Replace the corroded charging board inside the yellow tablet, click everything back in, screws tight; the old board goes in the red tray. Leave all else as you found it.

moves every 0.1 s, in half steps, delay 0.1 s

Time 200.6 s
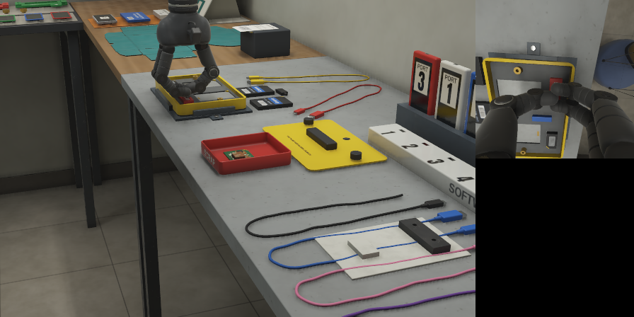C522 R474599584500600500405500469000t500494655i515503657m485503657e479475482

Rt500508496i500494497m500494497
Rt500506497i500496498m500496498
Rt500505497i500497498m500497498
hold
R498496500t500504497i500497498m500497498
R498484500t500498500i500503501m500503501
R500468500500502500500t500482504i500519504m500519504
R513460513500522500500t500476505i500526505m500526505
R535460533500550500500t500471505i500527504m500527504
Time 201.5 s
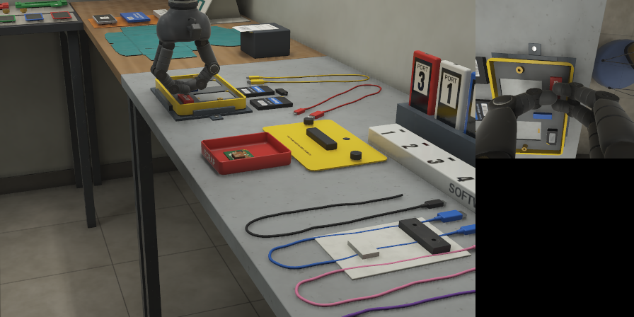C522 R474596584500600500405500469000t500489658i515509660m485509660e478473481

R561474556500576500500t500481502i500519502m500519502
R582490571500592498500t500490501
R592498578499598498500t500498500i500504500m500504500
R588498577499596498500
R582498571500588498500
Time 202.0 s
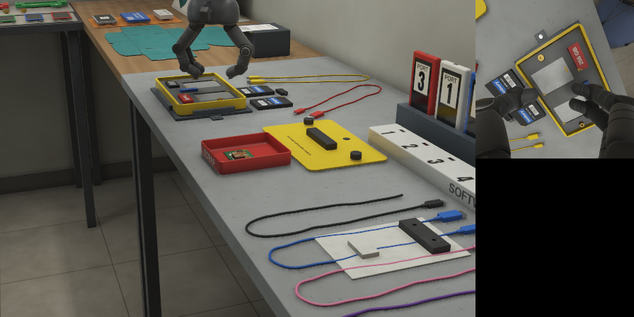C522 R491591599499600499406500535053t500461662i515537664m485537664e479470496

R573498563502580499500
R562506552501572496500
R548514540501560496500
R529526525500548498500
R512536509502540499500
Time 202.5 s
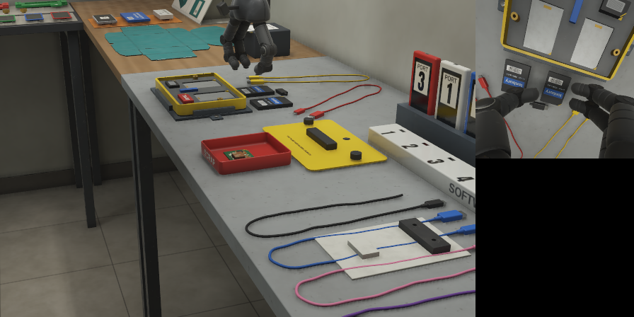C522 R508592614499600499447500585053t500462662i515537664m485537664e482472513

R500532500502524499500
R497522497502510499500
R496510501
hold
hold
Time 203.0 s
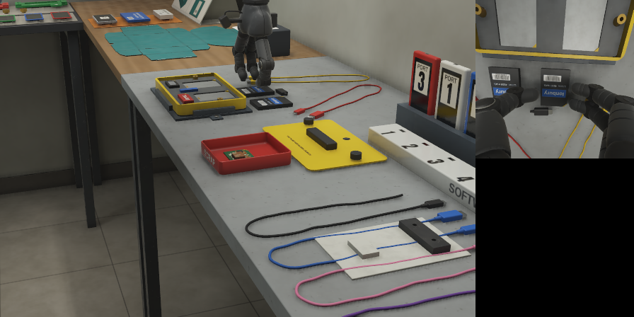C522 R511600616500600500469500595053t500462662i515537664m485537664e485477515

hold
hold
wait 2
R497496497
R497494497
hold
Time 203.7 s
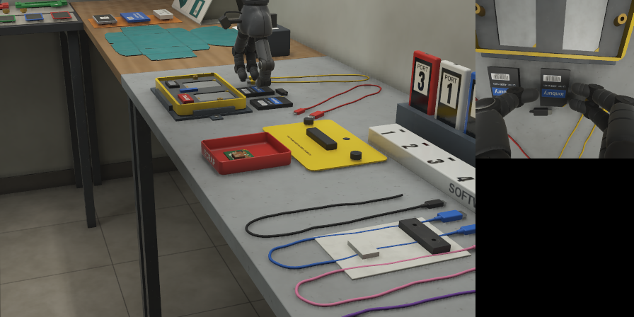C522 R511600616500600500469500595053t500462662i515537664m485537664e485477515

hold
hold
R496506499
R496516499
R497518497
R496512499
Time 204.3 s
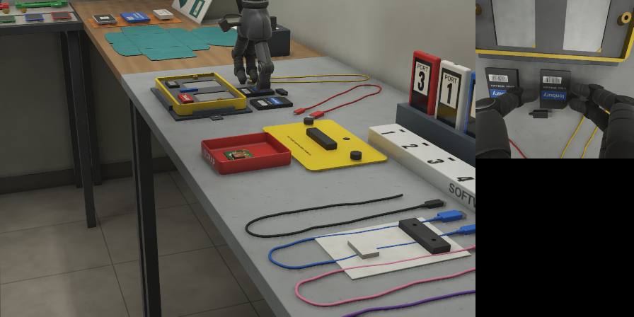C522 R511602616500600500469500595053t500462662i515537664m485537664e486478515

R496506499
R496502499
hold
R498498500
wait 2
Rt500505496i500496496m500496496
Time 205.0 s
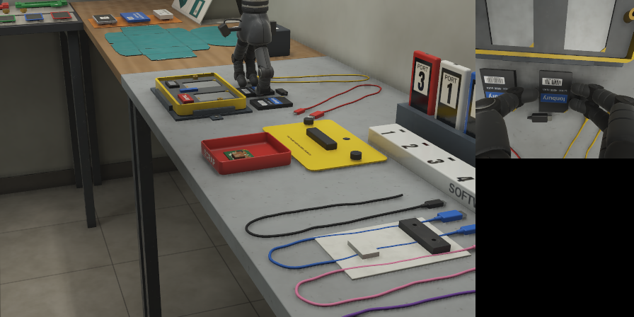C522 R511604616500600500469500595053t500462662i515537664m485537664e486479515

Rt500506496i500495496m500495496
hold
Rt500497502i500501500m500501500
Rt500504500i500496499m500496499
Rt500512497i500490497m500490497
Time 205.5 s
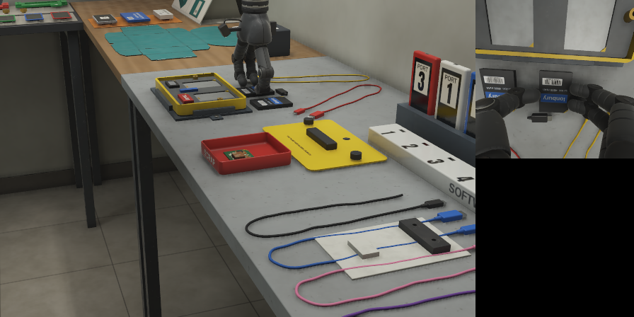C522 R511604616500600500469500595047t500464660i515534661m485534660e486479515

Rt500519490i500484493m500484493
hold
Rm500484494
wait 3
R496494499
hold
R498492500
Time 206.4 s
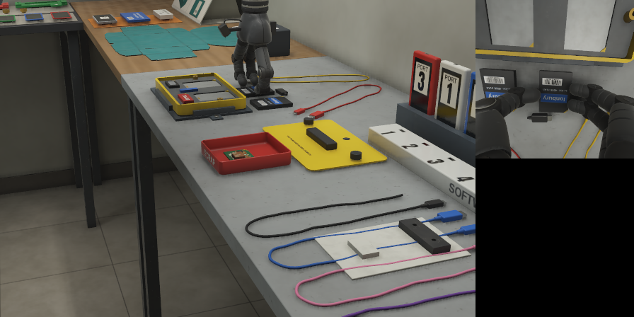C522 R511604616500600500469500595046t500465660i515533660m485533660e486479515

R498480500
R496462499
R488442499
R476432498
R443446499e492484492
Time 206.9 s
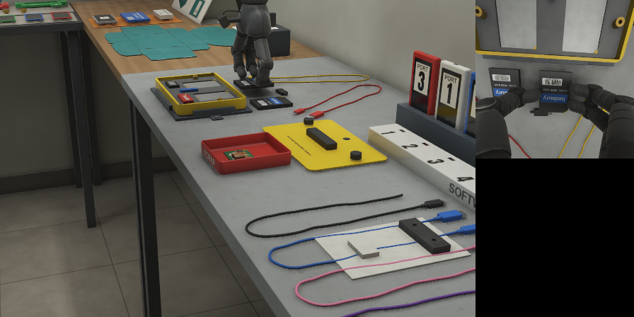C522 R510598616500600501469499595046t500465660i515533660m485533660e485476513

R412472499498500500500e496492493
R400490498
R406496498
R420500497
R435504499
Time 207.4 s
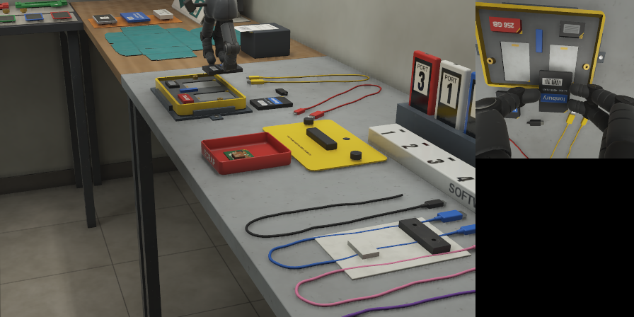C522 R490591616501600500469500595046t500465660i515533660m485533660e482472511

R457516500
R476528498
R490528498
R496516499
R498506500
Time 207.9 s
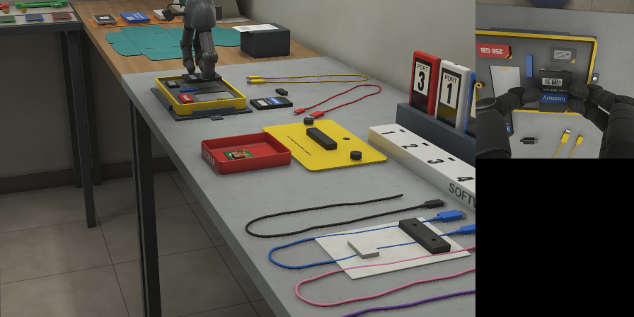C522 R481596616500600500469500595046t500465660i515533660m485533660e483473512

hold
hold
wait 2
R496498499
R496502499500498500500
R498502500
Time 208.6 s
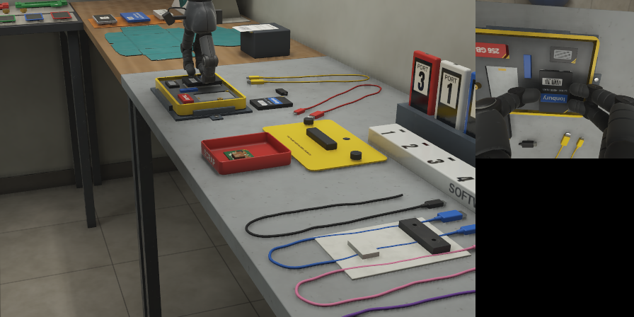C522 R481598616500600500469500595046t500465660i515533660m485533660e483474513

R498502500
R498502500
R496504499
R498508500
R499516498
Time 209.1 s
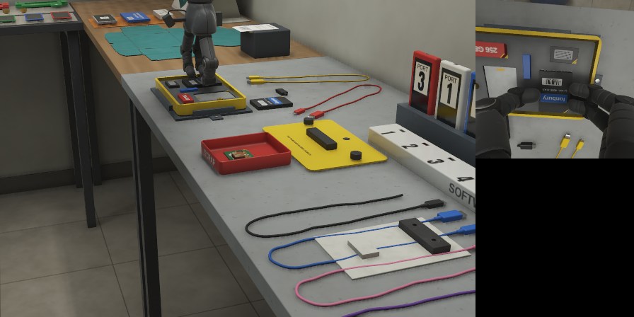C522 R480599616500600500468500595046t500464660i515533660m485533660e483474513

R499520498
R499524498
hold
hold
R499512498
R499504498
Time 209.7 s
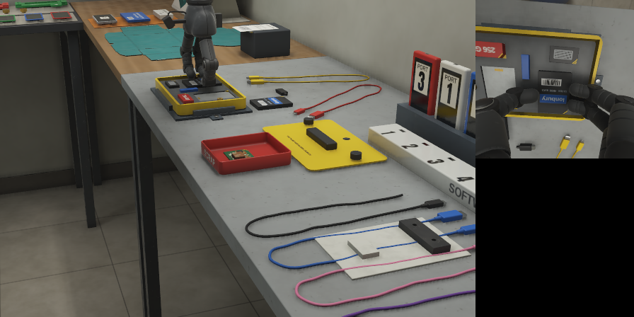C522 R480600616500600500468500595047t500463658i515533659m485532659e484475514

R499498498
R499496498
R499494498
hold
hold
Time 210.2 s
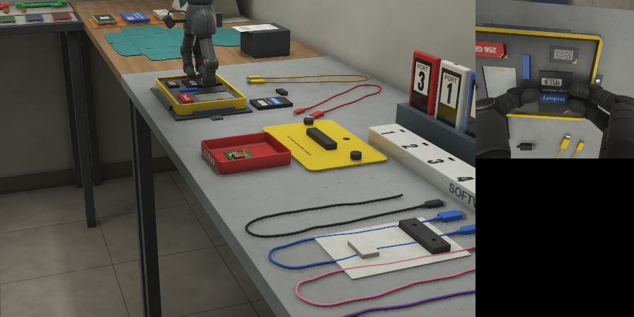C522 R481599616500600500468500595047t500464659i515533660m485533660e483474513

hold
hold
Rt500510496i500492497m500492497
Rt500499500i500499500m500499500
Rt500499501i500501501m500501500
Rt500498503i500503502m500503501
Rt500499501i500503502
Rt500499501i500503503m500503503
Rm500502503
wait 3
R496494499
R496490499
R498484500
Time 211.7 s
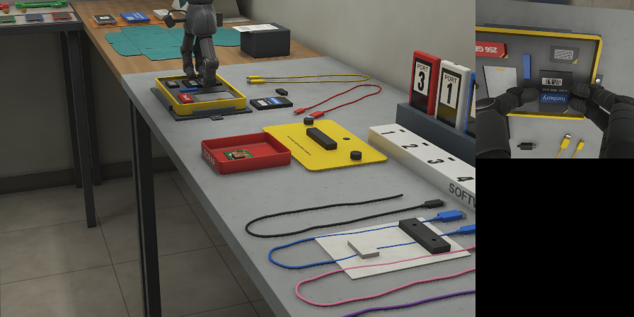C522 R481599616500600500468500595053t500462662i515537663m485537664e483474513

R498482500
R498486500
R496492499
hold
hold
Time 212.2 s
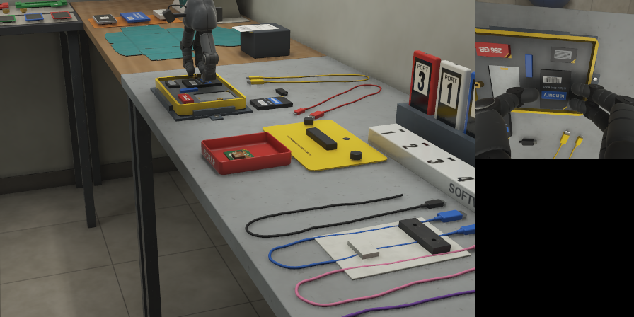C522 R481596616500600500468500595053t500462662i515537663m485537664e483473512

hold
Rt500510497i500491497m500492497
Rt500513497i500488497m500488497
R499498498i500489497m500489497
Rt500504499i500490499m500491499
Rt500507499i500494499m500494499
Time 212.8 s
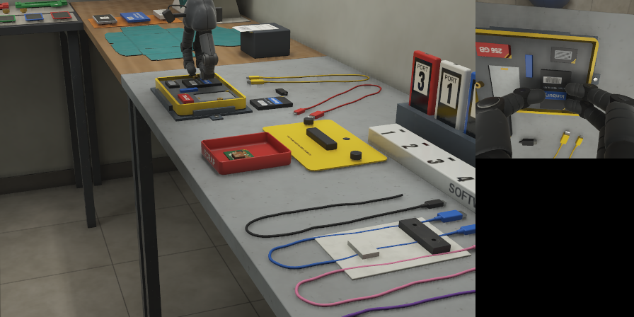C522 R481596615500600500468500595031t500473659i515527661m485527661e483473512

Rt500505500i500495500m500494500
Rt500502500i500496500m500495500
Rt500502500
Rt500499500i500499500m500499500
Rt500503498i500496498m500496498
Rt500502500i500499500m500499500
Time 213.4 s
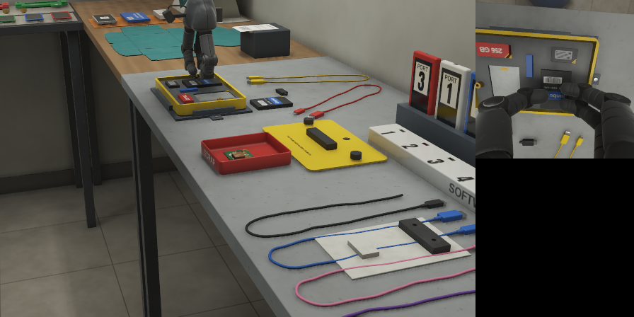C522 R481596615500600500468500595017t500479659i515519660m485518660e483473512

Rt500504499i500497499m500496499
Rt500501501i500501501m500501501
hold
hold
Rm500501500
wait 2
R498502500t500505500i500495500m500495500
R498506500
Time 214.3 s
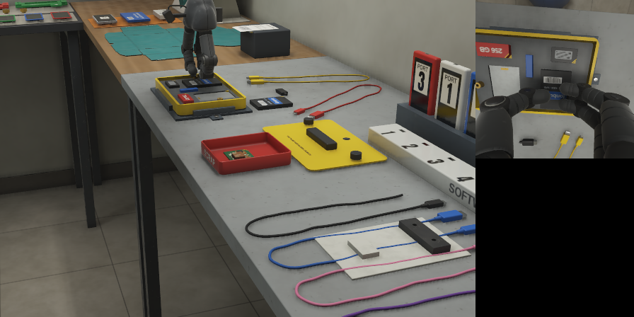C522 R481596615500600500468500595014t500481659i515517660m485517660e483473512

R498508500t500505500i500495500m500495500
R498506500t500504500i500495500m500495500
Rt500503500i500495500m500495500
R496502499t500504500i500495500m500495500
R496508499t500501500i500499500m500499500
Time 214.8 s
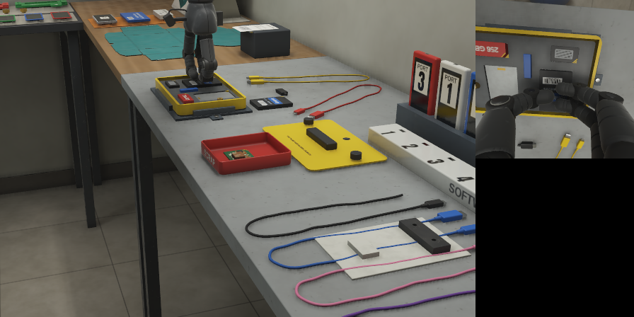C522 R481598616500600500468500595000t500488659i515510660m485510660e483474513

R496514499t500504497i500496498m500496498
R499520498t500509494i500492496m500492496
R499526496t500514490i500488493m500488493e514524503
R499524494t500513492i500489495m500489495
R500520492
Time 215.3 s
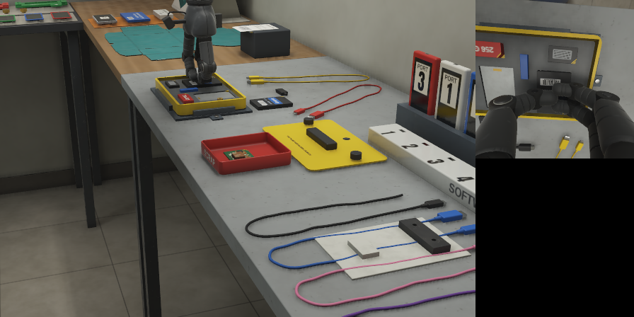C522 R480600616500600500468500595000t500494654i515504656m485504656e484475514

R500510492t500510495
R500500492
R500492492
R499488496t500510494i500490496m500490496
R497484497t500511493i500490495m500490495
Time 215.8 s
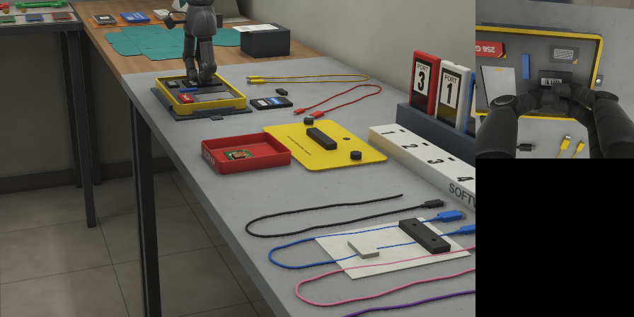C522 R481600616500600500468500595000t500495655i515504657m485504657e484475513

R496484501t500510494i500492496m500492496
Rt500509495i500493497m500493497
Rt500508495
Rt500507496i500495497m500495497
Rt500506497i500496498m500496498
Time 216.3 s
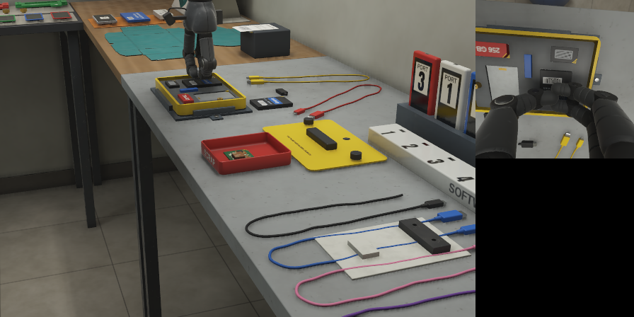C522 R481598616500600500468500595000t500495656i515503658m485503658e483474512

Rt500504498i500497499m500497499
R496494499t500502498i500499499m500499499
R496488499t500492502i500509502m500509502
R498484500500502500500t500476505i500520504m500520504
R498484500t500473505i500525505m500525505
R498488500t500475503i500526503m500526503
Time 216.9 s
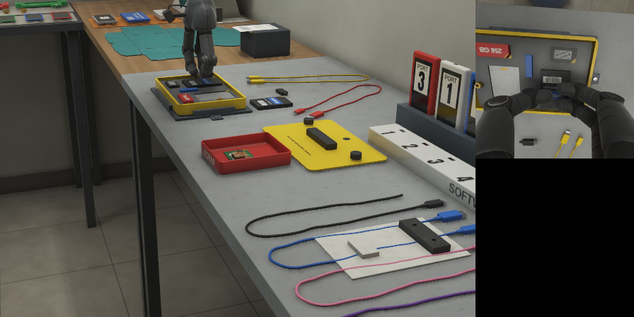C522 R481596616500600500469500595015t500479660i515517662m485517661e483473512

hold
Rt500494501m500509501
Ri500503500
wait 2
R497500497t500507496i500494496m500494496
R497504497t500513496i500487497m500488496
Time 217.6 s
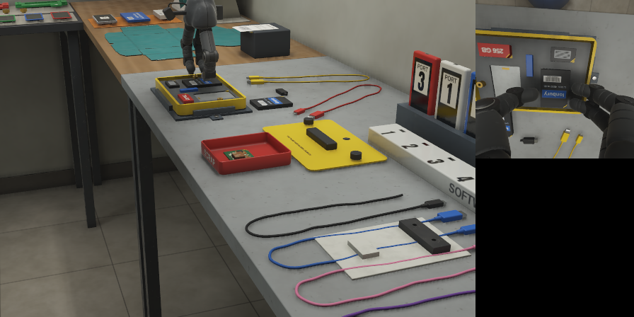C522 R481595616500600500469500595054t500461663i515537664m485537664e483473512

Rm500489497
R498500500i500490499m500490499
hold
Rt500507500i500494500m500495500
Rt500503500i500495500m500495500
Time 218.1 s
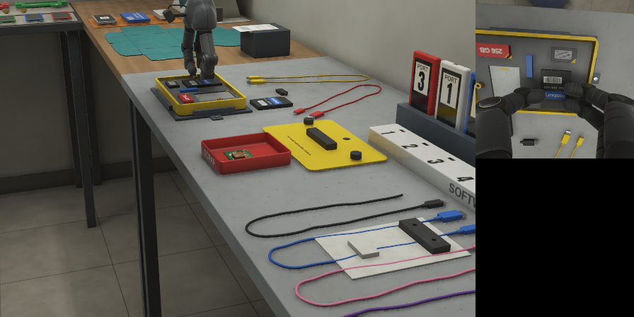C522 R481596615500600500469500595027t500474659i515523660m485523660e483473512

Rt500503500i500496500
Rt500502500m500497500
Rt500500499i500498499m500499499
R496498499t500502500i500497500m500497500
R496502499t500504500i500495500m500495500
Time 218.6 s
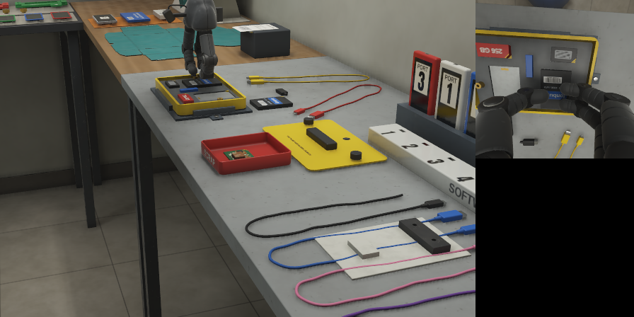C522 R481596615500600500469500595017t500479659i515518660m485518660e483473512

R498508500t500505500i500495500
R498508500t500505500i500495500m500495500
R498506500t500504500i500495500m500495500
R496502499t500504500i500495500m500495500
R496502499t500504500i500495500m500495500
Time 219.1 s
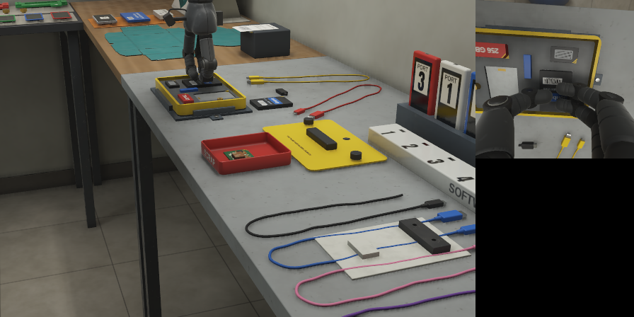C522 R481598615500600500469500595004t500485659i515511660m485512660e484474513

R496510499t500504500i500497500
R498518500t500505500
R499528498t500502499i500498499m500498499
R499536496t500507496i500493497m500493497
R499536496t500512492i500489494m500489494
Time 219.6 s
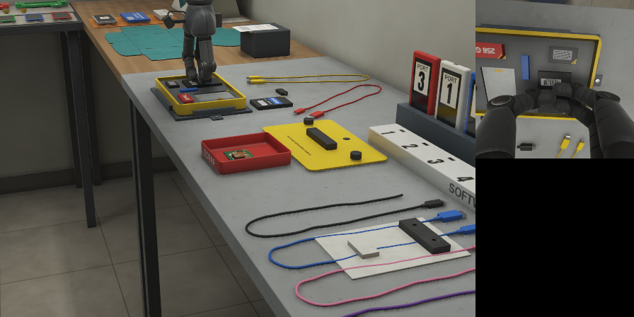C522 R480600616500600501469500595000t500491656i515506658m485506657e484475513

R500530492t500513493i500489495m500489495
R500516490t500510495i500490497m500491497
R500502490
R500492492
R499486494t500509495m500491497
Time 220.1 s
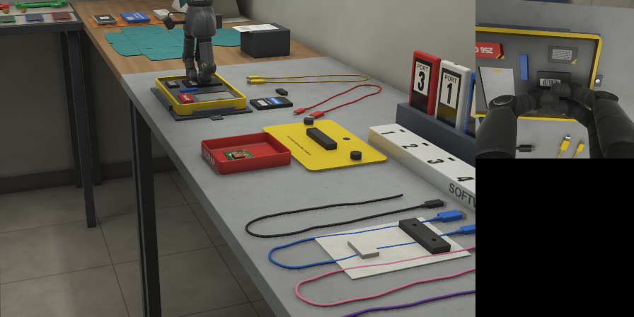C522 R480600616500600500469500595000t500494654i515503656m485503656e484475513

R497484497t500511494m500491496
R496484499i500491495m500490495
R496490499t500512493
Rt500510494i500492496m500492496
Rt500509495i500493497m500493497
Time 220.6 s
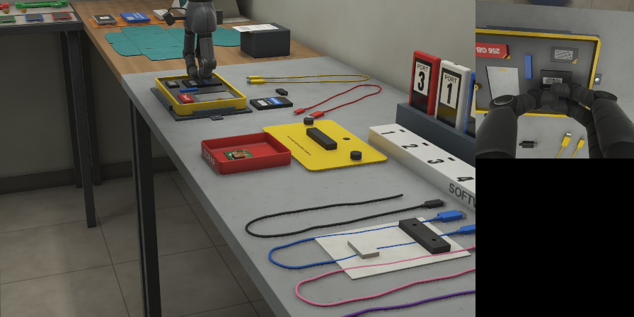C522 R481598615500600500469500595000t500494655i515502657m485502657e483474512

Rt500508495i500494497m500494497
Rt500507496i500495497m500495497
R496494499t500504497i500498498m500498498
R496488499t500494501i500507502m500508502
R498484500t500478505i500524505m500524505
R498484501t500472506i500530506m500530506
R498488501t500474505i500527504m500527504
